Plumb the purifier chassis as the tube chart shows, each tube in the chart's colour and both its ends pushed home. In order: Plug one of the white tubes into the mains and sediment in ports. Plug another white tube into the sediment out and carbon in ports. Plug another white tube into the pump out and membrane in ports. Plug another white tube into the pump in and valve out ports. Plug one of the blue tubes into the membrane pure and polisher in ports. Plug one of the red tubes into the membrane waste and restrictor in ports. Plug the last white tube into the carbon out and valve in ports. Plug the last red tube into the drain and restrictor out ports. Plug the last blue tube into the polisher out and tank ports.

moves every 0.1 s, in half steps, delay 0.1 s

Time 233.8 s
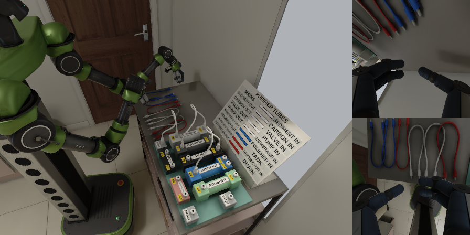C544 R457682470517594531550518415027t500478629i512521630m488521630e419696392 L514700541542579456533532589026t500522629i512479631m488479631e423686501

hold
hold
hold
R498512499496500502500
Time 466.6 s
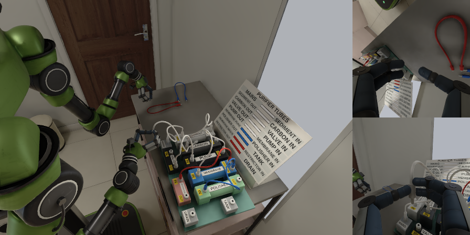C544 R480659390562482576577494436003t500491624i512511631m488512631e414683264 L464692482542579456533531589026t500522629i512479631m488479631e402686424

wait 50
R499494498 L499494498
R499486498e500488500 L499486498e501486502
R499472498e500474500 L499472498e501472502
R498458497e500456500 L498456497e500456500
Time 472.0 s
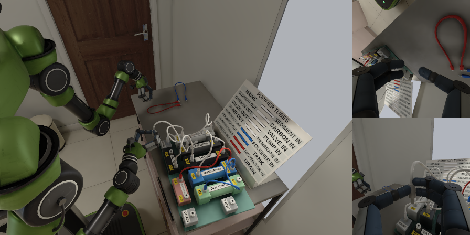C544 R480658390562482576577494436003t500491624i512511631m488512631e414682264 L464691482542579456533531589026t500522629i512479631m488479631e402685424

R498446497e500448500 L498444497e501448502
R498434497e501446502 L498432497e504442505
R498434497e501444502 L499432498e504442505
R499436498e501444502 L499436498e504442505
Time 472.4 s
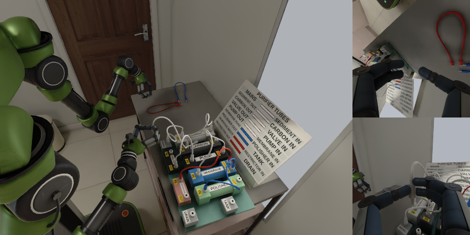C544 R480650390562482576577494436003t500491624i512511631m488512631e414674264 L464683482542579457533531589026t500522629i512479631m488479631e402676424

R499440498e501444502 L499440498e501442502
R499440498e501444502 L499440498e501442502
R498438497e500444500 L498438497e501442502
R498442497e500444500 L498442497e501442502
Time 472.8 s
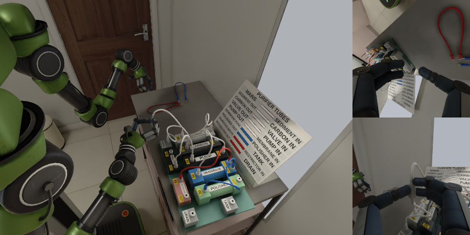C544 R480641390562482576577494436003t500491624i512511631m488512631e414665264 L464673482542579456533531589026t500522629i512479631m488479631e402668425

R498442497e500444500 L499442498e501442502
R499444498e500444500 L499444498e500444500
R499444498e500444500 L499444498e501442502
R499444498e500444500 L499442498e500442500
